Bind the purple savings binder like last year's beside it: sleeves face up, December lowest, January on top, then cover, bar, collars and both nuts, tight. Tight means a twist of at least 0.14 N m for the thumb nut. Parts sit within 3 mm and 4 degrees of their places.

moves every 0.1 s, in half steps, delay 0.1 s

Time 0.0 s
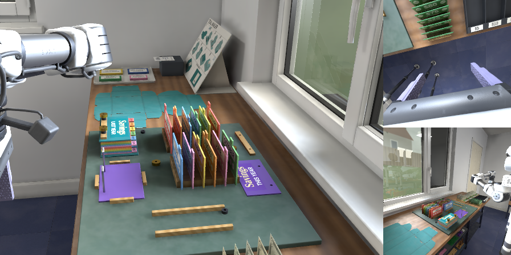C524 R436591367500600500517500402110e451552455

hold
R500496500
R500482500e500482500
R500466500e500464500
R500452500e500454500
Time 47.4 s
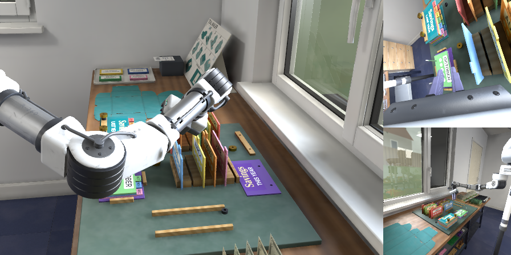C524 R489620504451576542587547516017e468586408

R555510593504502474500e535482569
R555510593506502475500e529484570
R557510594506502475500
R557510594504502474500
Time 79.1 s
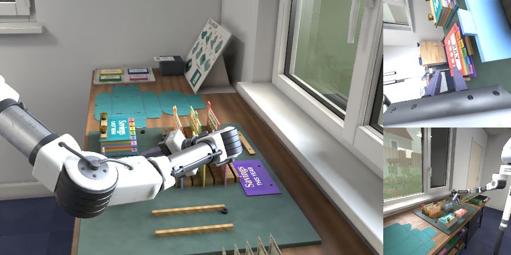C524 R476630487420548537554583510025e460596402

R517462518507502462500e506466480
R523464517506502464500e507464481
R527468517506500464500e507468488
R539476520506500464497e509474496
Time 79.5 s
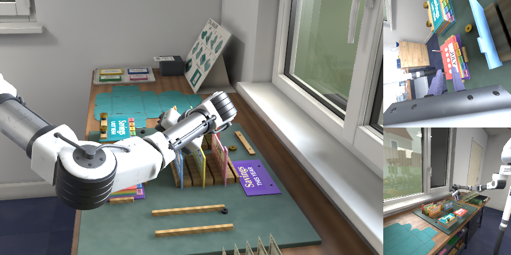C524 R481622491437567540576564513021e461589398

R556484523506500464500e515474507
R572494524509500463500e518478513
R588504525509500463500e518484521
R597512525507502462500e519486526
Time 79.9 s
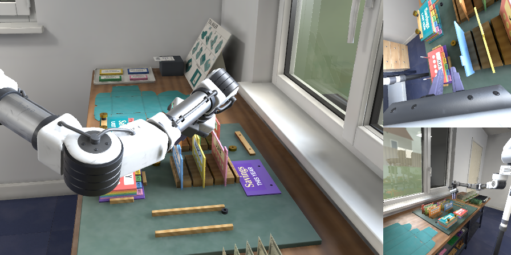C524 R497621496457579544590540517018e465584401

R602514526506502464500e520486529
R602512526506500464500e520488532
R600512525506502464500e519490531
R586510521506502468500e511494521
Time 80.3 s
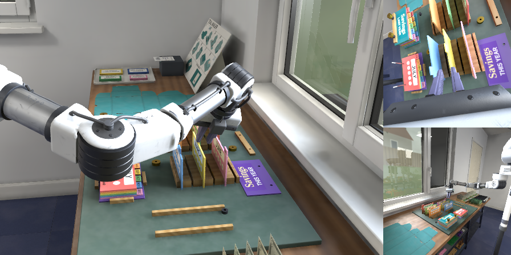C524 R519623501480586547598513517018e469581408

R563508516504502474500
R539506510502500485500
R517502503501500494500
hold
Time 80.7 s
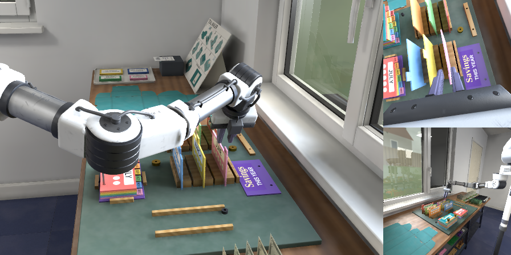C524 R528624503491587549598501518018e471581411

hold
hold
R500502500
hold
hold
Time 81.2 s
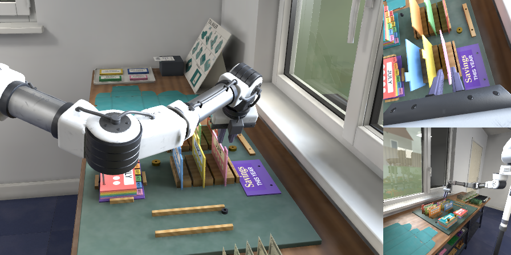C524 R528624503491586549598500517018e471581411

hold
R498518499
R499536497498502499500
R502548497
R499552497e493520500
